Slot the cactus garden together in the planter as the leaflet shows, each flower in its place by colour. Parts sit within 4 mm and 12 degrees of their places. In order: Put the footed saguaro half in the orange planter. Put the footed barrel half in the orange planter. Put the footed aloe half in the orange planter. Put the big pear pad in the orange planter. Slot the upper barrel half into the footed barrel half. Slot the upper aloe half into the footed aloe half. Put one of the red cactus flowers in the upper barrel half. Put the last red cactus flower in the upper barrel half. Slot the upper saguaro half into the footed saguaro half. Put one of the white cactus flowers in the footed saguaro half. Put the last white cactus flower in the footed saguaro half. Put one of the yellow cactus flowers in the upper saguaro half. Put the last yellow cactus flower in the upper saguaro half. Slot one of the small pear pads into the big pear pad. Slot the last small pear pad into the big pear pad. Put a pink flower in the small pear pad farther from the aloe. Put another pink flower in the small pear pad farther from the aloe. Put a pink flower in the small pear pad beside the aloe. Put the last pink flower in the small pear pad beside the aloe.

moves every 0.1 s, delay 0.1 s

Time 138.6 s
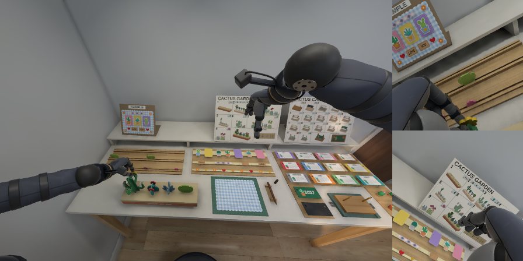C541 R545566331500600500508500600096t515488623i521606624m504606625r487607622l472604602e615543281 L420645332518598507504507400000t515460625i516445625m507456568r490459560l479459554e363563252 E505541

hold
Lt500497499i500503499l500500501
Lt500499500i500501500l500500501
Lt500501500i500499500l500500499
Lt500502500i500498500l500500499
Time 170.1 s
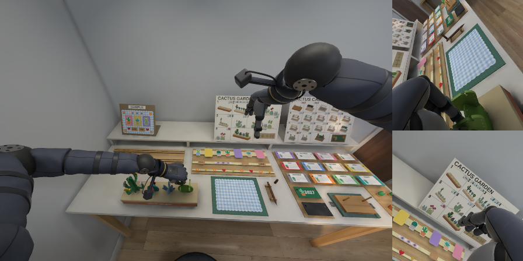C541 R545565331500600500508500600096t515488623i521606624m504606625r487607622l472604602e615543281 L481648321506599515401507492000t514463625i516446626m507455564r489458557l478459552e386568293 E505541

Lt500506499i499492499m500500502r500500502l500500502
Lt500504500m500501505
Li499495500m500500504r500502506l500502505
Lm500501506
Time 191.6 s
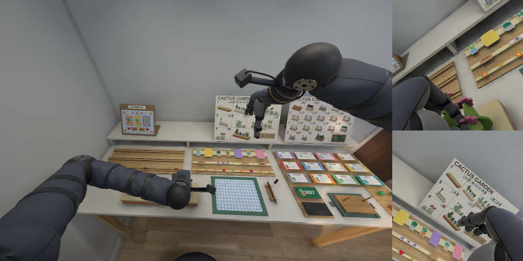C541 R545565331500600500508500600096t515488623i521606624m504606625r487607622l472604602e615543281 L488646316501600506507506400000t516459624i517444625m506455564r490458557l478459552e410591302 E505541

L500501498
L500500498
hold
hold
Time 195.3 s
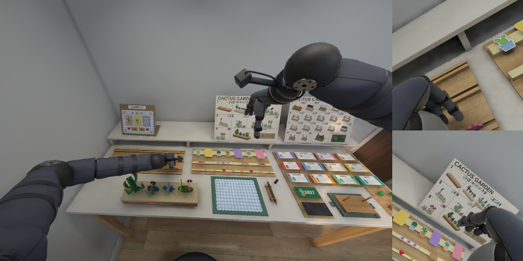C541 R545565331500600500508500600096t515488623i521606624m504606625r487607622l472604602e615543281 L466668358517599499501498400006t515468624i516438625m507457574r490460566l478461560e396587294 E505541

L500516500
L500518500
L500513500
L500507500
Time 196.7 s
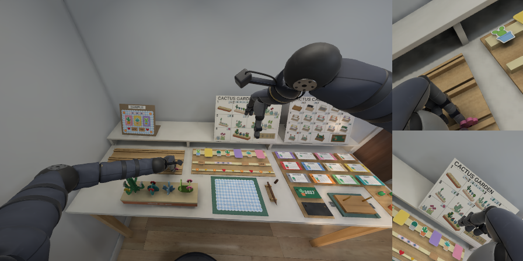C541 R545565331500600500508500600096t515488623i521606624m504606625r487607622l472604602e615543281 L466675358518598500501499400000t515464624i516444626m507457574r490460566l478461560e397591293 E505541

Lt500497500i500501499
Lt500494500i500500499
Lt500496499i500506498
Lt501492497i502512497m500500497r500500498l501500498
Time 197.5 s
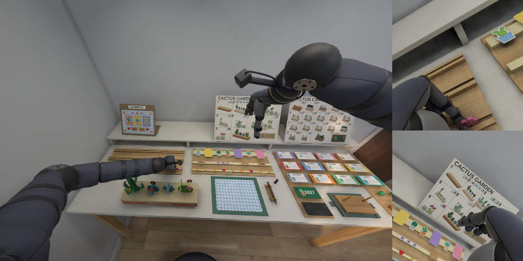C541 R545566331500600500508500600096t515488623i521606624m504606625r487607622l472604602e615543280 L466675358518598500501499400000t515461624i517446626m507457572r490460564l479461557e397591293 E505541

L504472489501500500500t500494498i501508497m500500497r500500497l500500498e489486499
L507466481502499500500t500496499i500506498m500500497l500499498e487487496
L509462473502499500500m500499498r500499499e488489495
L511460469502499501500t501495499i501505499e488490495
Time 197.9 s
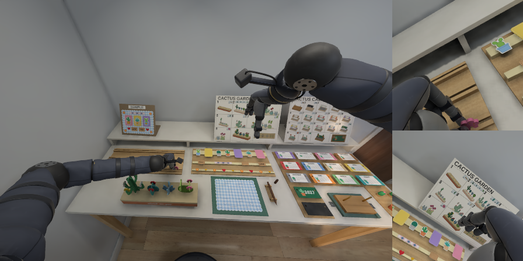C541 R545565331500600500508500600096t515488623i521606624m504606625r487607622l472604602e615543280 L468664353518598501502501400000t515462624i517447626m507457568r490460561l479461555e393586293 E505541

L512461466503499501500t501493498i501506498r500498500e491492496
L514463464503499501500i501507498r499499499e495494498
L514464464503498501500t501492497i501508497e499495501
L513469464m500500499r500499498l500499499e502497503
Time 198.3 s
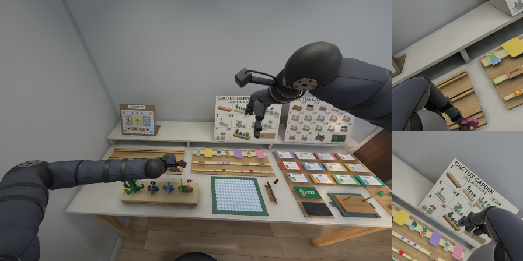C541 R545565331500600500508500600096t515488623i521606624m504606625r487607622l472604602e615543281 L473647339517598506504506400000t515462625i516447626m507456567r490459560l479460554e389582291 E505541

L512476467502499500500m500500498r500499498e504500504
L509488475l500499498
L505503487
L502509495t501494499i501507498
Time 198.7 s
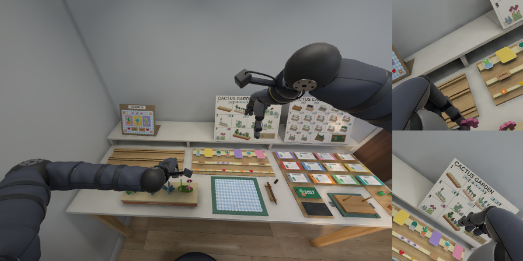C541 R545566331500600500508500600096t515488623i521606624m504606625r487607622l472604602e615543281 L477637326516598510506509401000t515461624i516447626m507456565r490458558l478459553e390582292 E505541

L501506499t501496499i501505499m500500501r500500501l501501501
Lt501495499m500500502
Lr500501502l501501502
Lm500500502
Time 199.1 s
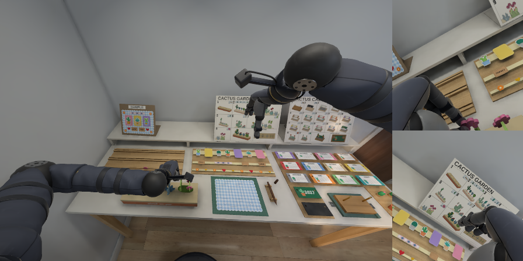C541 R545566331500600500508500600096t515488623i521606624m504606625r487607622l472604602e615543280 L478639324516598509506509401000t515462624i516447626m507456566r490458559l479459553e391584292 E505541

L500501500
L500505500
L500507500
L500506500
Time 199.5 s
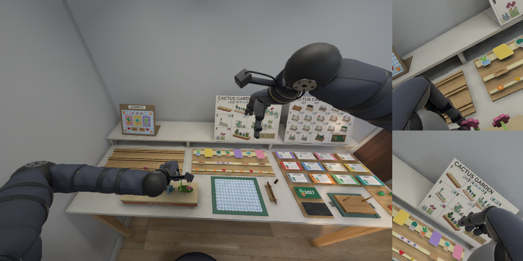C541 R545565331500600500508500600096t515488623i521606624m504606625r487607622l472604602e615543281 L478640324516598509506509401000t515462625i517447626m507456568r490459560l479460554e391584292 E505541

L500505500
L500506500
L500505500
hold
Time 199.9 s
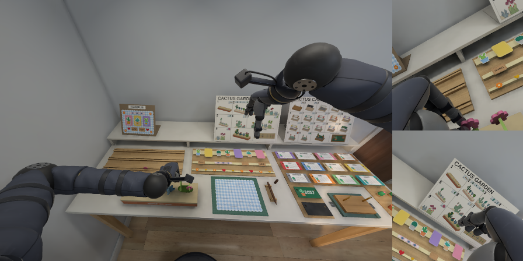C541 R545566331500600500508500600096t515488623i521606624m504606625r487607622l472604602e615543281 L478643324516598509506509401000t515462625i517447626m507456568r490459560l479460554e391586291 E505541

hold
hold
L500501500
L499503501
L499506501
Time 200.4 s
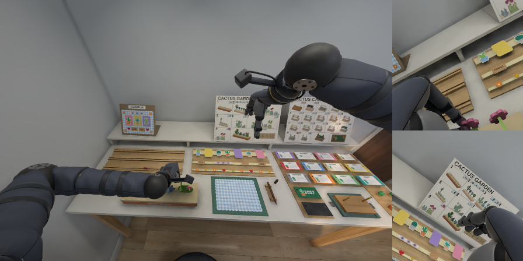C541 R545566331500600500508500600096t515488623i521606624m504606625r487607622l472604602e615543281 L478644324516598509506509401000t515462625i517447626m507456568r490459560l479460554e391586291 E505541

L500508500
L501506500
L500504500
hold
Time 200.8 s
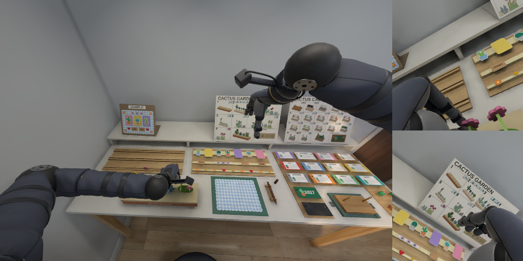C541 R545566331500600500508500600096t515488623i521606624m504606625r487607622l472604602e615543281 L478647325516598509506509401000t515462625i517447626m507456568r490459560l479460554e391587290 E505541

hold
hold
hold
Lt501496499i500503499
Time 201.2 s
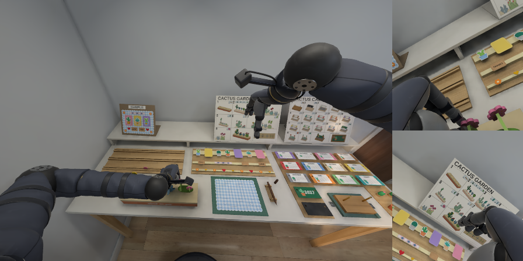C541 R545566331500600500508500600096t515488623i521606624m504606625r487607622l472604602e615543281 L478647325516598509506509401000t515462625i517447626m507456568r490459560l479460554e391588290 E505541

Lt500499500i500501500
Lt500501500i500499500
Lt500502500i500497501
Lt500504500i500496500
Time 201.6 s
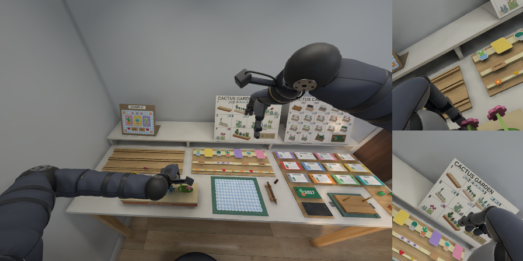C541 R545566331500600500508500600096t515488623i521606624m504606625r487607622l472604602e615543281 L478647325516598509506509401000t515463625i516445626m507456568r490459560l479460554e391587290 E505541

Lt500505500i499493500m500500501r500500501
Li499493499m500501503r500500502l500500502
Lm500501505r500501504l500501504
Lr500501505l500501504
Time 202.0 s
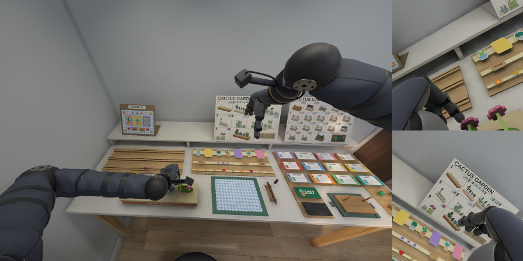C541 R545566331500600500508500600096t515488623i521606624m504606625r487607622l472604602e615543281 L478647325516598509506509401005t515468625i516439626m507456570r490459561l479460555e391587290 E505541

Lr500501503
L500498500i499500500m500500502r500500502l500500502
L500492499i500501500
L497486500
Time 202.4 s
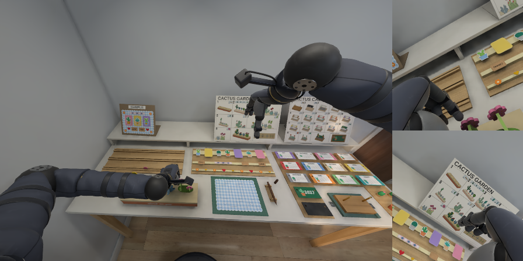C541 R545566331500600500508500600096t515488623i521606624m504606625r487607622l472604602e615543281 L478646325516598509506508401006t515468625i515438626m507457573r490460565l479461559e391587290 E505541

L487486507500500501500e489484498
L475491515499500501500
L464500522498501502500
L457508526498501503500
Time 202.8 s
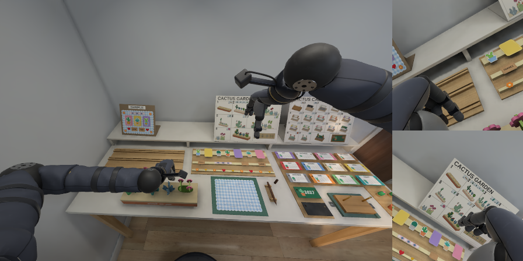C541 R545566331500600500508500600096t515488623i521606624m504606625r487607622l472604602e615543281 L468642330514599508505507400006t515468625i516439626m507457574r490460566l478461560e384580287 E505541

L454512527498501503500
L455515526498501503500e483486484
L456516526498501503500e487487488
L456517527498501503500
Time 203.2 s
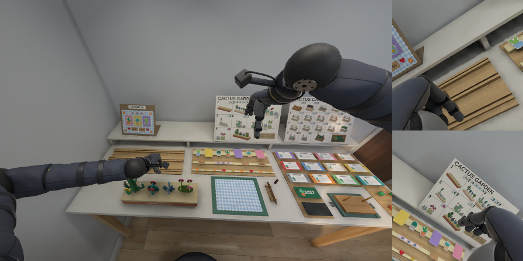C541 R545565331500600500508500600096t515488623i521606624m504606625r487607622l472604602e616543281 L451648340510599505503505400006t515468625i516439626m507457574r490460566l478461560e378575281 E505541

L456518527498500503500
L457519526498500503500
L458521525498501503500
L460522524499501503500
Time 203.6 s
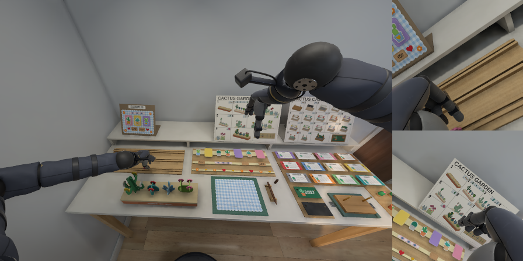C541 R545565331500600500508500600096t515488623i521606624m504606625r487607622l472604602e615543281 L432656352506600501502501400006t515468625i516439626m507457574r490460566l478461560e375573278 E505541

L467522520499500502500e504502505
L476522514e505503506
L487519507500500501500
L496515501
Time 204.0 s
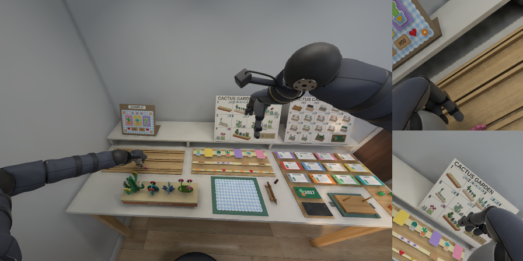C541 R545565331500600500508500600096t515488623i521606624m504606625r487607622l472604602e615543280 L419665359504600499502499400006t515468625i516439626m507457574r490460566l478461560e376574280 E505541

L500508500
hold
hold
L500508500
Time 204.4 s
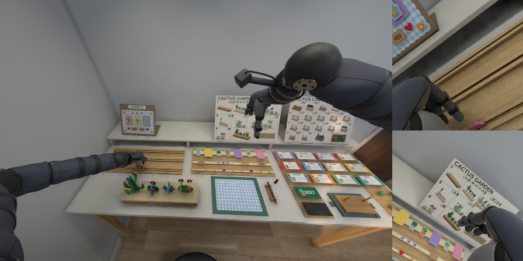C541 R545565331500600500508500600096t515488623i521606624m504606625r487607622l472604602e615543281 L418668360503600500502500400006t515468625i516439626m507457574r490460566l478461560e378576281 E505541

L500516500500500499500
L501517500
L500512500
L500507499
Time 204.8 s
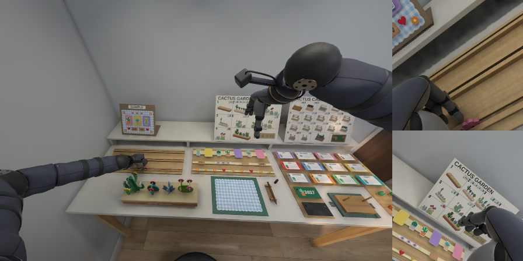C541 R545565331500600500508500600096t515488623i521606624m504606625r487607622l472604602e615543280 L419674360504600499501499400006t515468625i516439626m507457574r490460566l478461560e379579281 E505541

hold
hold
hold
Lt500494500i500505500
Lt500493500
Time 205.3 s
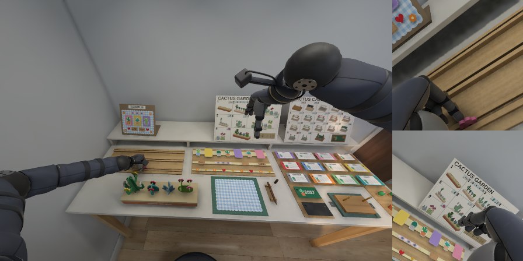C541 R545565331500600500508500600096t515488623i521606624m504606625r487607622l472604602e615543281 L418675360504600500501500400006t515468625i516439626m507457574r490460566l478461560e380580281 E505541

Li500506500
Lt501496499i501504499
Lt501492497i502509497m500500498r500500499l501500498
Lt501491497i502509497m500500497r500500497
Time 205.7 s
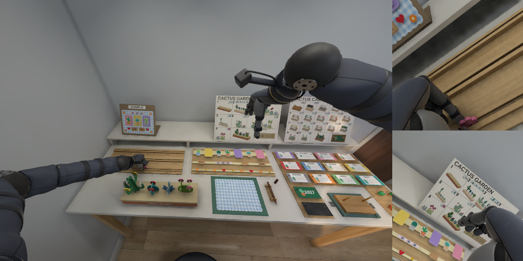C541 R545565331500600500508500600096t515488623i521606624m504606625r487607622l472604602e615543281 L418675360504600500502500400000t515462625i516444626m507457574r490460566l478461560e379580282 E505541

L500500500m500500497l501500497
L500494499m500500497r500500497
L502487498m500500497r500500497l500500498
L509480494m500500497l500500498
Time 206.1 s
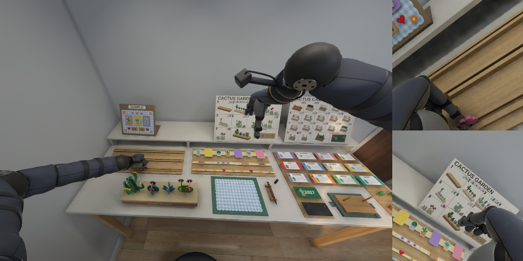C541 R545565331500600500508500600096t515488623i521606624m504606625r487607622l472604602e615543280 L418673359504600500502499400000t515460624i517445625m507457570r490460562l479461556e379579281 E505541

L517476488m500500497r500500497l500500498
L526473481501500500500e493490494
L532473477m500500497r500499498l500499498e494492495
L536474475501499500500e497496497
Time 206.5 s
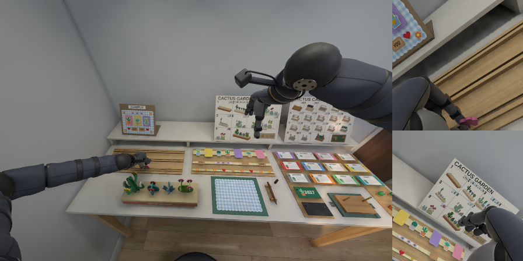C541 R545565331500600500508500600096t515488623i521606624m504606625r487607622l472604602e616543281 L427663353504600501502501400000t515460624i517445625m507457567r490460559l479461554e376576279 E505541

L537475474501499500500e500499500
L537476473501500500500m500499499r499499499l500499499e502499503
L537478473501500500500e506503507
L537478473501499500500e508504510
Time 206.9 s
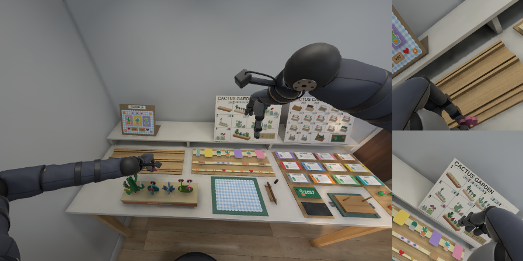C541 R545566331500600500508500600096t515488623i521606624m504606625r487607622l472604602e615543281 L443652342504600503503503400000t515460624i517445625m507456565r490459558l478459553e376574278 E505541

L538479473501499501500e511506514
L538480473e516507518
L539481473501500500500e519509520
L539481473501499500500e524511523
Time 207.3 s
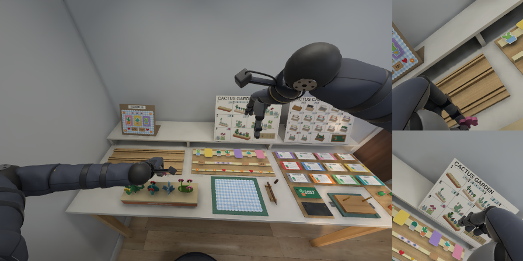C541 R545565331500600500508500600096t515488623i521606624m504606625r487607622l472604602e615543281 L459643330503600505504505400000t515460624i517445625m507456565r490458558l478459552e380577284 E505541

L538483472501499500500e529512525
L535489475
L529494479
L518502487
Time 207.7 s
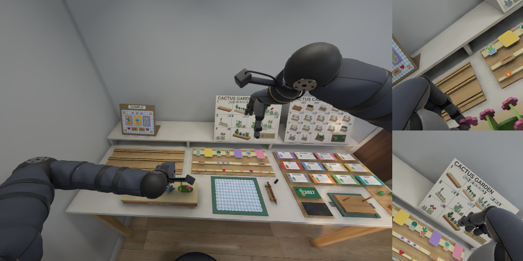C541 R545565331500600500508500600096t515488623i521606624m504606625r487607622l472604602e615543281 L475637319503600507505506400000t515460624i517445625m507456565r490458558l478459552e392582294 E505541

L507509494
L501509498
hold
hold
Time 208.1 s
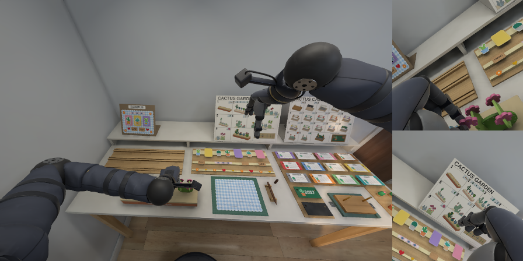C541 R545565331500600500508500600096t515488623i521606624m504606625r487607622l472604602e615543281 L478639316503600506505506400000t515460624i517445625m507456565r490458558l478459552e397586296 E505541

hold
L500504500501498500500
L500508499501497499500
L500510499
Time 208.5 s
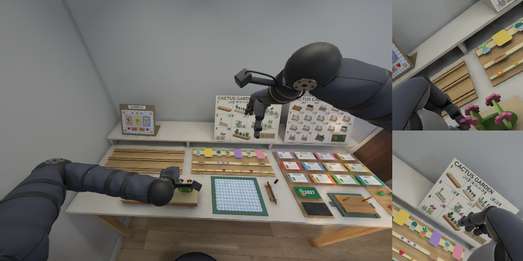C541 R545565331500600500508500600096t515488623i521606624m504606625r487607622l472604602e615543281 L478640316503600507507507400000t515460624i517445625m507456565r490458558l478459552e397587296 E505541

L500509500
L500505500
hold
hold
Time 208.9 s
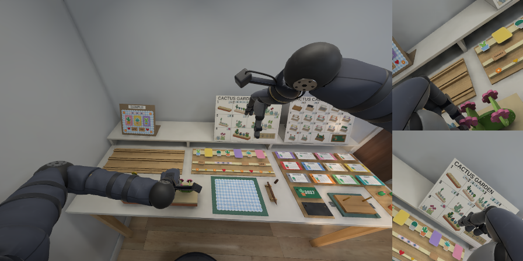C541 R545565331500600500508500600096t515488623i521606624m504606625r487607622l472604602e615543281 L478643316504600507508507401000t515460624i517445625m507456565r490458558l478459552e398589295 E505541

L499502499
L499505499
L499507500
L500507500
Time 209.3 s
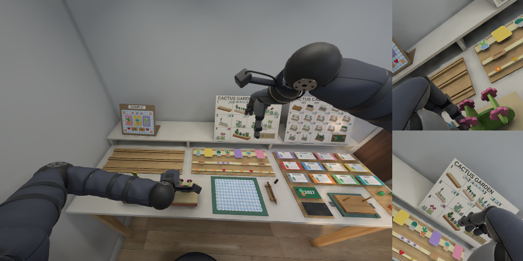C541 R545565331500600500508500600096t515488623i521606624m504606625r487607622l472604602e615543281 L478645316504600507508507401000t515460624i517445625m507456565r490458558l478459552e397589295 E505541

L500506500e502500501
L500504500
hold
hold
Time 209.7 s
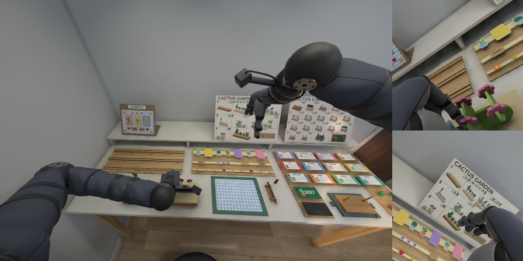C541 R545565331500600500508500600096t515488623i521606624m504606625r487607622l472604602e615543281 L478647316504600507507507401000t515460624i517445625m507456565r490458558l478459552e398589294 E505541

L500500499
hold
hold
hold
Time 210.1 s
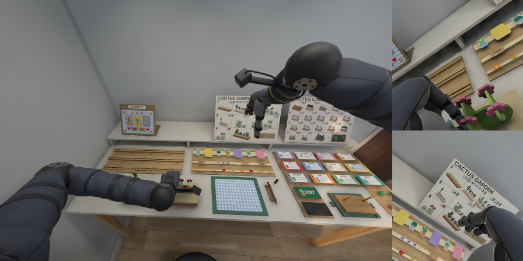C541 R545565331500600500508500600096t515488623i521606624m504606625r487607622l472604602e615543281 L478647316504600507507507401000t515460624i517445625m507456565r490458558l478459552e398590294 E505541

Lt501496499i500504499
Lt499500500i500501500
Lt500502500i500499500
Lt500503500i500497500
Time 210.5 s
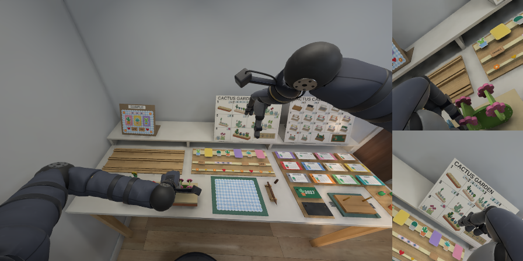C541 R545565331500600500508500600096t515488623i521606624m504606625r487607622l472604602e615543281 L478647316504600507507507401000t515461624i517444626m507456565r490458558l478459552e398590294 E505541

Lt501504500i500496500
Lt500505500i499495500m500500502r500500502l500500502
Lm500499504r500501504l500500503
Lt500503500m500500504l500500503
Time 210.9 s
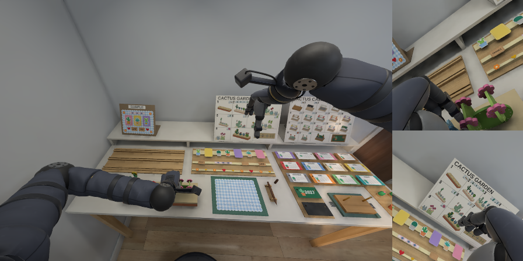C541 R545565331500600500508500600096t515488623i521606624m504606625r487607622l472604602e615543281 L478647316504600507507507401002t515465624i516440626m507456566r490458559l478459553e398590294 E505541

Lt500502500m499500504r500500504l501502504
Lr500499503
L500497500m500500502r500500502l501501503
L500491500m500500502r500500502
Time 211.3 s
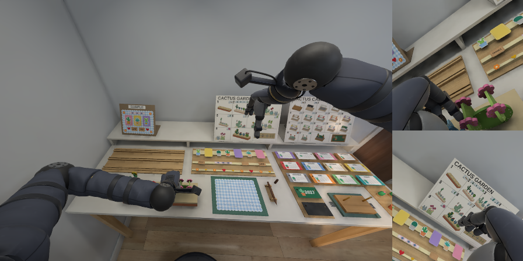C541 R545565331500600500508500600096t515488623i521606624m504606625r487607622l472604602e615543281 L478646316504600507507507401006t515468624i516439626m506456570r490459564l479461558e398589295 E505541

L501481501m500500502l500500502
L504471501m500500502
L507463502m500500502r500501501e507485512
L511456503e512482516
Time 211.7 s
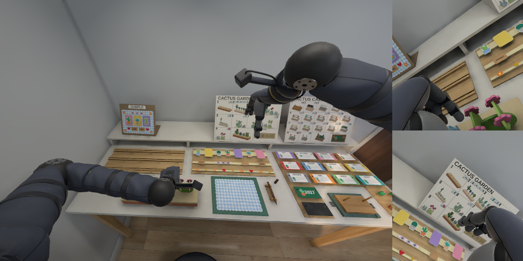C541 R545565331500600500508500600096t515488623i521606624m504606625r487607622l472604602e615543281 L479637316504600507508507401006t515468624i516439626m506456572r490459565l478461560e398587296 E505541

L513452503e515481518
L513452503m500501501e517480518
L513452504e518477518
L513452504e517461520
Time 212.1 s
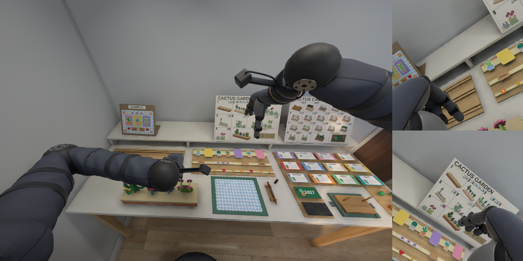C541 R545566331500600500508500600096t515488623i521606624m504606625r487607622l472604602e615543281 L484617318504600507507507401005t515468624i516439626m506456574r490460566l478461560e404579303 E505541

L513455503e517451518
L512460503e513450513
L509469502e509458508
L506480502e506472503
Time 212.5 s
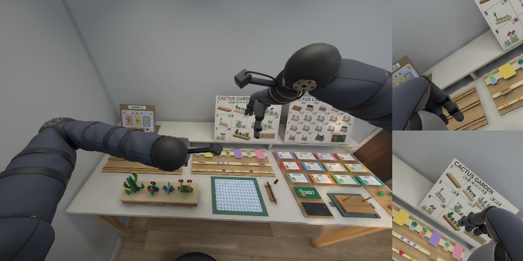C541 R545566331500600500508500600096t515488623i521606624m504606625r487607622l472604602e615543281 L489598319504600507507507401005t515468624i516439626m506457574r490460566l478461560e411560310 E505541

L504488501e503485502
Le502494500
hold
hold
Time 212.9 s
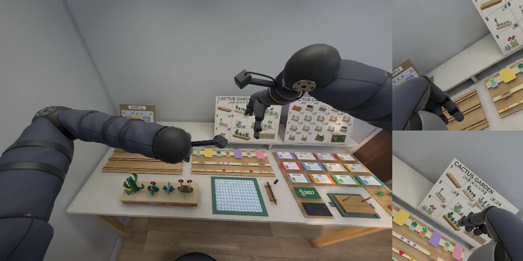C541 R545565331500600500508500600096t515488623i521606624m504606625r487607622l472604602e616542281 L491594320504600507507507401005t515468624i516439626m506457574r490460566l478461560e413551312 E505541

hold
hold
L500500500
hold
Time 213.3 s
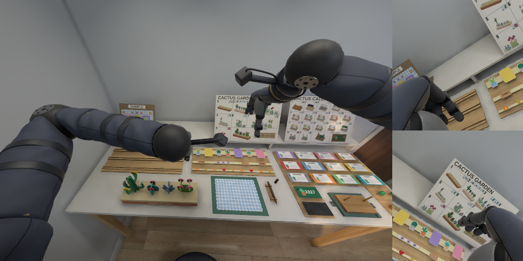C541 R545564331500600500508500600096t515488623i521606624m504606625r487607622l472604602e615542281 L491593320504600507507507401005t515468624i516439626m506457574r490460566l478461560e413551311 E505541

hold
hold
hold
hold
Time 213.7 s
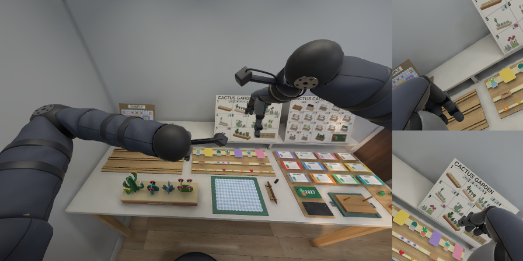C541 R545565331500600500508500600096t515488623i521606624m504606625r487607622l472604602e615542281 L491593320504600507507507401005t515468624i516439626m506457574r490460566l478461560e413551311 E505541

done
